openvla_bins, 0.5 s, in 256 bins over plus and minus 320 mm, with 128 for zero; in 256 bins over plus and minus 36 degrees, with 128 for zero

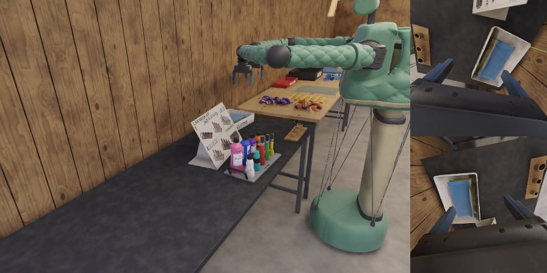R 362 -439 2030, 4 92 39, 86 16 -48, 110. L 257 -365 1869, 4 92 39, -86 -16 48, 110. Base. Camera 774, -5 -92 -39

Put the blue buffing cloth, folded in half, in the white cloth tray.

133 126 126 128 124 127 255 135 127 124 127 123 126 255 128 128 128
